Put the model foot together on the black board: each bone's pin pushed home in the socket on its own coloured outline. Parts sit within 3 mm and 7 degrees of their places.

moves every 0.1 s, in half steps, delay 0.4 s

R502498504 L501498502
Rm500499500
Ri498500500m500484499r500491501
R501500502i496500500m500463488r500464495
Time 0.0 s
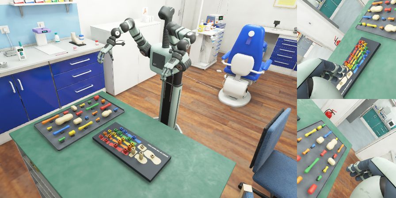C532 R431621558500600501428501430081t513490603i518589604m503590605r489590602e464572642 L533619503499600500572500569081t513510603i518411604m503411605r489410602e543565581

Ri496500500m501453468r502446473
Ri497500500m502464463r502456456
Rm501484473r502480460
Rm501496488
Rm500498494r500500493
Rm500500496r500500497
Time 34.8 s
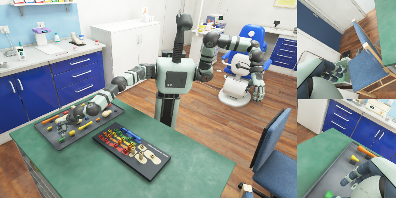C532 R385683437474592469424500564012t513522605i513556606m505536562r491534555e462626485 L642618459499600500500500600081t513510603i518411604m503411605r489410602e593565520

R502496506
R503494507
hold
hold
R504498505
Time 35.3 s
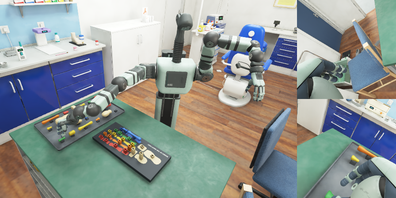C532 R385683437474591469423500564012t513522605i513556606m505536562r491534555e462626486 L642618459499600500500500600081t513510603i518411604m503411605r489410602e593565520

hold
R503502503
R504514505
R506524504
R504528505
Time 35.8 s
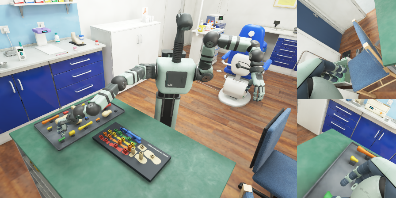C532 R386683438474591469424500564012t513522605i513556606m505536562r491534555e462625486 L642618459499600500500500600081t513510603i518411604m503411605r489410602e593565520

R503528503
R502522504
R503514503
R504506505
R504502505
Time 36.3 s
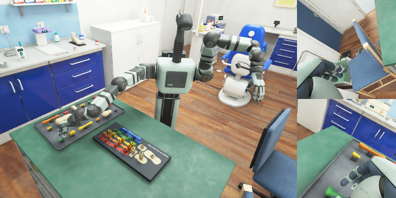C532 R386688438474591469424500564012t513522605i513556606m505536562r491534555e462629486 L642618459499600500500500600081t513510603i518411604m503411605r489410602e593565520

hold
hold
Rt500502500i500498500
Rt500506500i500495500
Rt500506500i500494500
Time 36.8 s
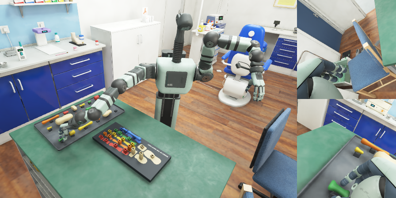C532 R386692438474591469424500564012t513522605i513556606m505536562r491534555e462630485 L642618459499600500500500600081t513510603i518411604m503411605r489410602e593565520

Rt500506500i501494500
Rt500505500i501494500
Rt500505500i501494500
Rt500502499i500497499
Rt501506497i501493497m500500499r500500499
Rt501511496i502489495m500500497r500500497
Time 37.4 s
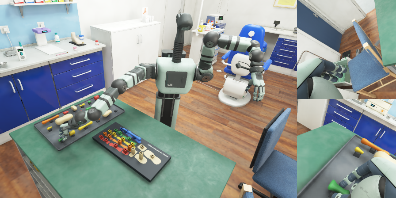C532 R386692438474591469423500564002t513528605i514550606m505536562r491534555e462630485 L642618459499600500500500600081t513510603i518411604m503411605r489410602e593565520

hold
Ri501491497m500500497
Rm500500497r500500498
Rr500500498
hold
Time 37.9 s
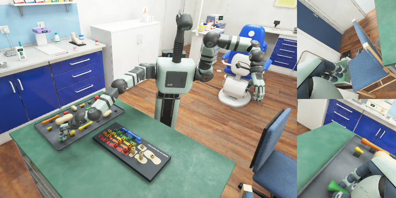C532 R386692438474591469424500564000t513529604i514547605m505536560r491534553e462630485 L642618459499600500500500600081t513510603i518411604m503411605r489410602e593565520

R502494504i502490496m500500497r500500498
R502488504
R503482503
R504474505m500500498r500501498
R509460507500494500500
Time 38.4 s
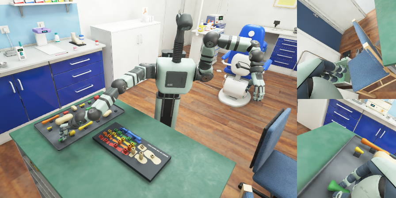C532 R386692438474591469424500564000t513530604i513548606m505537557r491534551e462630485 L642618459499600500500500600081t513510603i518411604m503411605r489410602e593565520

R519446510500486500500
R538446513500474500500m500501499r500501499
R556456516500466500500
R567470516500462500500e464418566
R571482516500460500500e467440563
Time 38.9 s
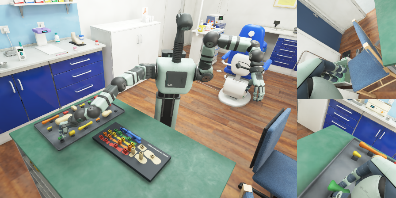C532 R387684438475591468420500561000t513530604i514548605m505537554r491535548e460619488 L642619459499600500500500600081t513510603i518411604m503411605r489410602e593565520

R571492516500460500500
R571498516500462500500
R571498516500462500500
R571498516500462500500
R570498517500462500500
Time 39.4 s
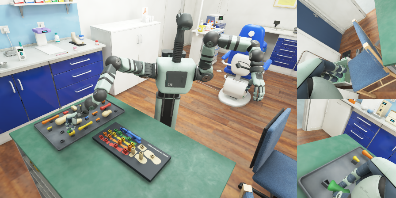C532 R402677441486591462406500533001t513530604i514548605m505538553r491536547e451597505 L642618459499600500500500600081t513510603i518411604m503411605r489410602e593565520

R570498517500460500500
R570498517500460500500
R571498514499462498500
R571498514499462498500
R569498515500462500500
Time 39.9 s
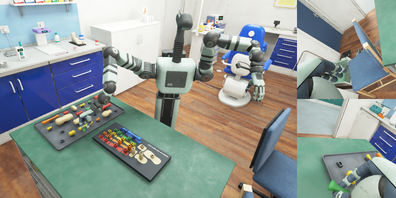C532 R423677446502591459400499495001t513530604i514548605m505538553r491536547e446591518 L642618459499600500500500600081t513510603i518411604m503411605r489410602e593565520

R570500517500462500500
R569498515500460500500
R571498514500460500500e482512531
R571498514500462500500e482516525
R569502515499462498500t502510497i501491497r500501499e485514521
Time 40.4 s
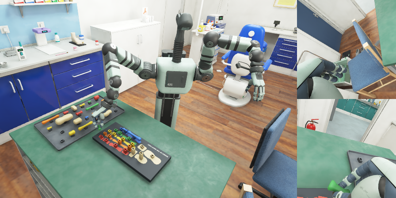C532 R440677449515591461407500463001t513530604i514548605m505538553r491536547e443590527 L642618459499600500500500600081t513510603i518411604m503411605r489410602e593565520

R566504514499462498500e495502513
R548516511500474500500e497506497
R526528507500486500500e493516488
R510524503
R501510502
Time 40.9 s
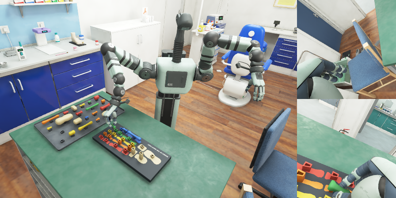C532 R459677453528591469426500433001t513530604i514548605m505538553r491536547e439592534 L642618459499600500500500600081t513510603i518411604m503411605r489410602e593565520

hold
hold
hold
hold
R502498499
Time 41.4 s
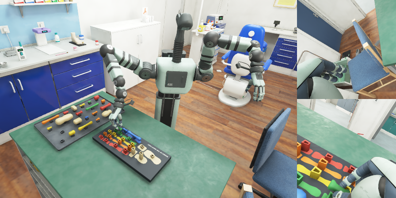C532 R464682454531591472433500426001t513530604i513548605m505538553r491537546e438594532 L642619459499600500500500600081t513510603i518411604m503411605r489410602e593565520

hold
hold
hold
R503500501501496502500
R504504500501494502500
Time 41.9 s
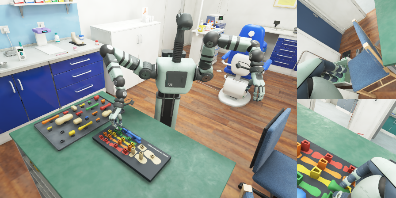C532 R464682453531591472433500426001t513530604i513548605m505538553r491537546e438594532 L642618459499600500500500600081t513510603i518411604m503411605r489410602e593565520

R504508500
R503510501
R501508502
R501504502
R502504504
R502504504
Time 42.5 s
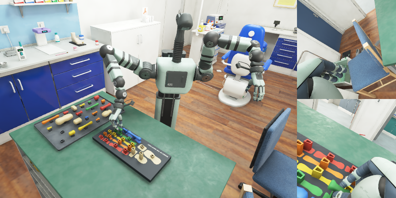C532 R465684453531591473435500424001t513530604i513548605m505538553r491537546e438596531 L642618459499600500500500600081t513510603i518411604m503411605r489410602e593565520

R502504504
R501504502
hold
hold
hold
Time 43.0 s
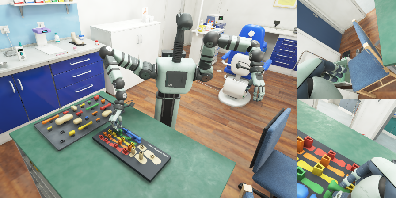C532 R465686453531591473435500424001t513530604i513548605m505538553r491537546e437597531 L642618459499600500500500600081t513510603i518411604m503411605r489410602e593565520

R501502502
R501506502
R501508502
R501506502t501507498i501493498
Rt500503499i500498499
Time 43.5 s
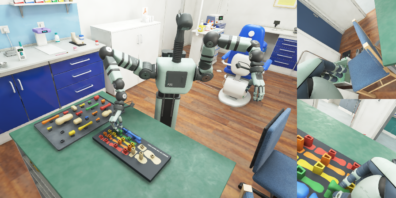C532 R465686453531591473435500424001t513530604i513548605m505538553r491537546e437597530 L642618459499600500500500600081t513510603i518411604m503411605r489410602e593565520

Rt500499500i500501500
hold
Rt500499500i500501500
Rt500499500i500501500
Rt500497500i500503500
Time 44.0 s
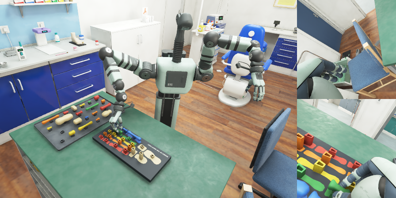C532 R465687453531591473435500424002t513529604i513549605m505538553r491537546e437598530 L642618459499600500500500600081t513510603i518411604m503411605r489410602e593565520

Rt500496500i499503500
Rt500498500i499503500m500500502r500499502
Rm500498503r500499504
Rm500499506r500499504
Ri500501500m500500504r500499505
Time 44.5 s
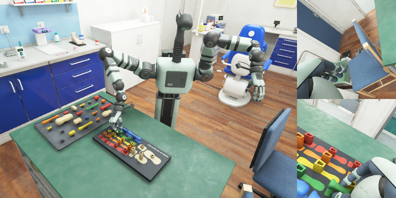C532 R465688453531591473435500424005t513527604i513551605m505538553r491537546e437598530 L642618459499600500500500600081t513510603i518411604m503411605r489410602e593565520

Rm500500503r500499504
Rm500500502r500499504
Rm500500502r500499503
R503494501t500498500i500501500m500500502
R501476502t500497500i500503500m500500502
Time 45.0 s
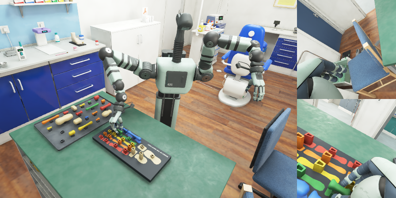C532 R465688453531591473435500424008t513525604i513554605m505537558r491535552e437598530 L642618459499600500500500600081t513510603i518411604m503411605r489410602e593565520

R495456504500502500500m500500502
R473452507500512500500
R445458507500524500500e541436509
R423474508500532500500e549434493
R415488509500536500500e548446480
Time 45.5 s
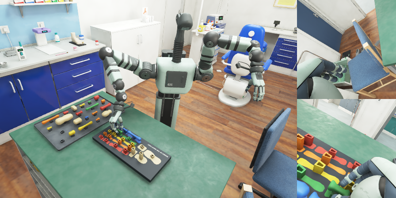C532 R464685453531591473435500424010t513523605i513556605m505536561r492534555e438595532 L642618459499600500500500600081t513510603i518411604m503411605r489410602e593565520

R413498509500538500500e549458467
R411500510501540502500e555464454
R411498510501540502500e556472447
R413498509500538500500e550482443
R413498509498538501500e529498454
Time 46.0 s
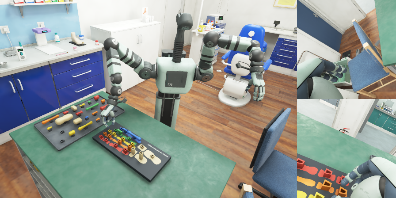C532 R447678455524591466418501443012t513522605i513557605m505536562r491534555e449581530 L642618459499600500500500600081t513510603i518411604m503411605r489410602e593565520

R412498508498538501500
R411498508500540500500
R411498510500540500500
R413498509500538500500
R413498509500538500500
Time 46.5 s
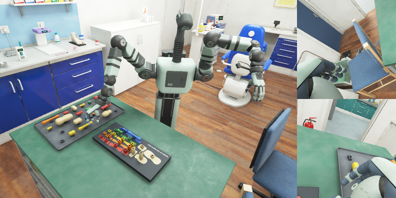C532 R420678456509591459402500480012t513522605i513557605m505536562r491534555e458578519 L642619459499600500500500600081t513510603i518411604m503411605r489410602e593565520

R413498509501540502500
R412498508501540502500
R414498507500538500500
R412498508500538500500
R413498509500540500500
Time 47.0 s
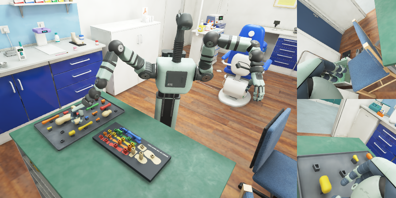C532 R395678458494591460401500516012t513522605i513557605m505536562r491534555e455585512 L642618459499600500500500600081t513510603i518411604m503411605r489410602e593565520

R415498509500538500500
R419500507501536502500
R429506505501532502500
R456518503498522501500
R480526504498510501500
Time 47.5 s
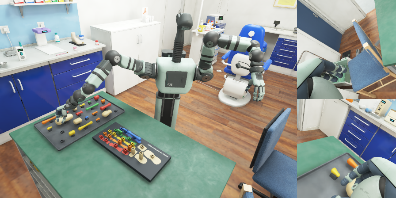C532 R373678460482592464412501547012t513522605i513557605m505536562r491534555e450601503 L642618459499600500500500600081t513510603i518411604m503411605r489410602e593565520

R495518504499504503500
hold
hold
hold
hold
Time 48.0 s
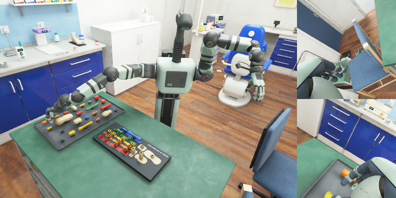C532 R359683460475592469423500564012t513522605i513557605m505536562r491534555e448619498 L641618459499600500500500600081t513510603i518411604m503411605r489410602e593565520

hold
R502510504
R502522504
R502528504
R503528503
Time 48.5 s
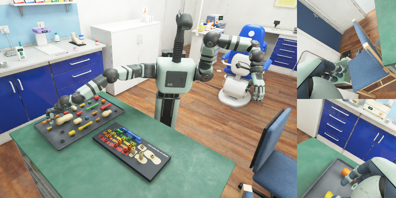C532 R359683460474591469423500564012t513522605i513557605m505536562r491534555e448619498 L642618459499600500500500600081t513510603i518411604m503411605r489410602e593565520

R504524505
R503518503
R502510504
hold
R503500503
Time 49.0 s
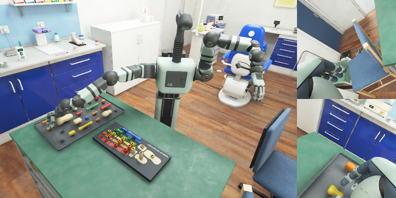C532 R359690461474591469423500564012t513522605i513557605m505536562r491534555e448624497 L642618459499600500500500600081t513510603i518411604m503411605r489410602e593565520

hold
hold
Rt500503500i500498500
Rt500506500i500495500
Ri500495500
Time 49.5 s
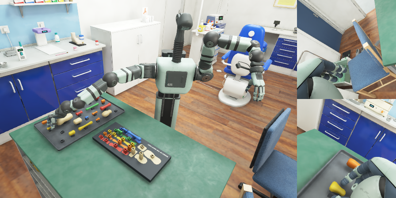C532 R359692461474591469423500564012t513522605i513557605m505536562r492534555e448626497 L642618459499600500500500600081t513510603i518411604m503411605r489410602e593565520

Rt499505500i500494500
Rt500505500i501494500
Ri501494500
Rt500501499i500497499
Rt501506498i501493498m500500499r500500499
Rt501510496i502490496m500500497r500500497
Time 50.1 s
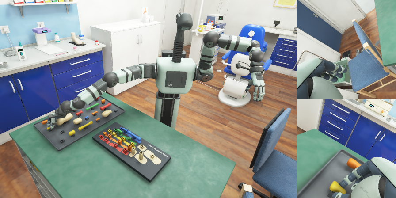C532 R359692461474591469423500564003t512529605i513551606m505536562r492534555e448626497 L642618459499600500500500600081t513510603i518411604m503411605r489410602e593565520

Rt501511496
Ri501490496m500500497r500500498
Rt501510497m500500497r500500498
Rr500500498
Rt501509498i501491497m500500497r500500498
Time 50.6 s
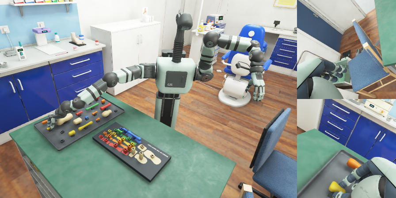C532 R359692461474592469423500564000t513530604i514548606m505536560r492534553e448626497 L642618459499600500500500600081t513510603i518411604m503411605r489410602e593565520

Rt501508498i501493498r500500498
Rm500500497r500501498
R503492503t501507498m500501498
R503488503r500501499
R502484504r500501499
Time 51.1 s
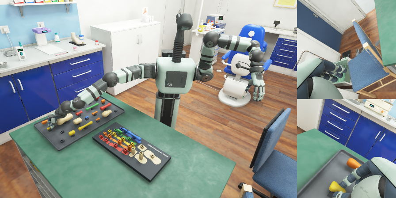C532 R359692461474591469423500564000t513530604i513549605m506537556r492534550e448626497 L642618459499600500500500600081t513510603i518411604m503411605r489410602e593565520

R502480504t501504499i501495499m500500501r500501500
R503470503m500500502r500500501
R503462501r500500502
R503470501i501494498
hold
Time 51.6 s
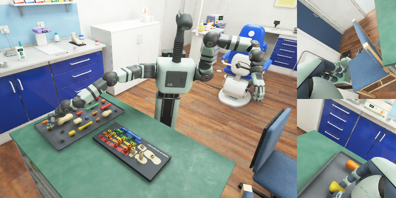C532 R359690461474591469423500564001t513530604i513549606m506538554r491535548e447624497 L642618459499600500500500600081t513510603i518411604m503411605r489410602e593565520

hold
hold
R502494504 L502496504
R503482503e502488499 L503486503e501488497
R504468505e501472497 L503470503e501470497
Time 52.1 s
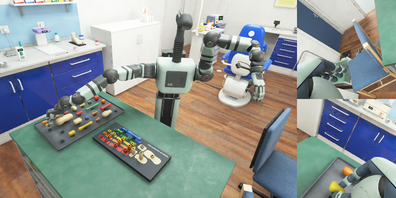C532 R359684461474591469423500564002t513529605i514549606m506538556r491535550e448620497 L642618459499600500500500600081t513510603i518411604m503411605r489410602e593565520

R503454503e501460497 L503456503e501458497
R503444503e500456500 L503446503e503456501
R503446503e500456500 L503448503e503458501
R503452503e502460499 L502456504e499460498
R503458503e501464497 L501462502e498460496
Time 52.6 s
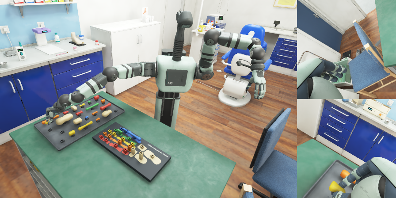C532 R359679461474591469423500564002t513529605i514549606m506538556r491535550e448614498 L642613459499600500500500600081t513510603i518411604m503411605r489410602e593559520

R503456501e501464497 L501460502e499458498
R502454504e499462498 L503456503e501458497
R503454503e499462498 L503456503e501458497
R503456503e501462497 L503460503e500460496
R503464503e501468497 L502468504e498462494
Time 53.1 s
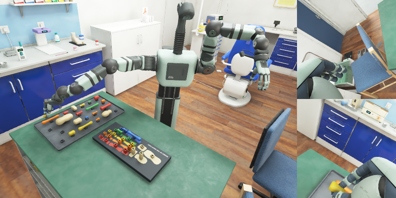C532 R359665461474591469423500564002t513529605i514549606m506538556r491535550e448602498 L641599459499600500500500600081t513510603i518411604m503411605r489410602e594548521

R503478503e499480498 L503480503e497472493
hold
hold
hold
hold
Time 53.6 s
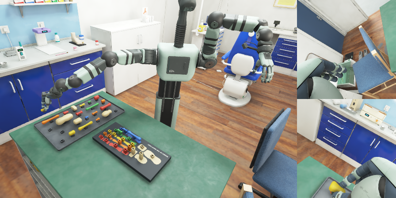C532 R359657461474591469423500564002t513529605i514549606m506538556r491535550e448592498 L642591459499600500500500600081t513510603i518411604m503411605r489410602e593537520

hold
B499501503
B498502510
L503500503 B497503515
B498503512
hold
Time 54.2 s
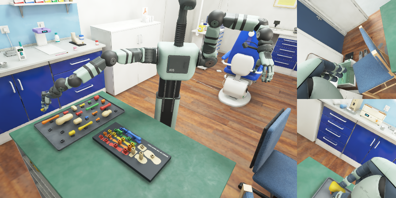C532 R359657461474591469423500564002t513529605i514549606m506538556r491535550e448592497 L642591459499600500500500600081t513510603i518411604m503411605r489410602e594537520

hold
hold
hold
hold
hold
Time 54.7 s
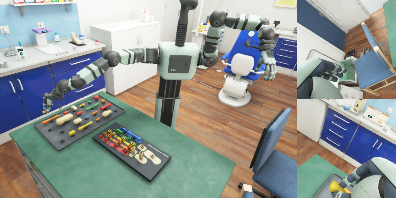C532 R365656455475591468421500562002t513529605i514549606m506538556r491535550e451592495 L647591463499600500496500600081t513510603i518411604m503411605r489410602e596537522

hold
hold
hold
R514500503500494500500
R528500504500486500500
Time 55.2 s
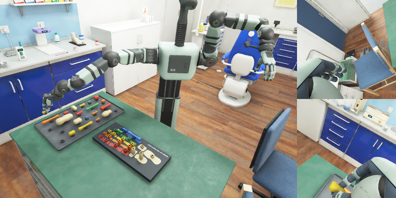C532 R364657455475591468421500562002t513529605i514549606m506538556r491535550e451592495 L646591463499600500496500600081t513510603i518411604m503411605r489410602e596537522

R547502505500478500500
R561506506501472502500t501506498i500495498m500499501
R569510504499466503500t501507498
R571514504498464501500i501493498
R571518504500464500500t501508498i501492498m500500499r500500499
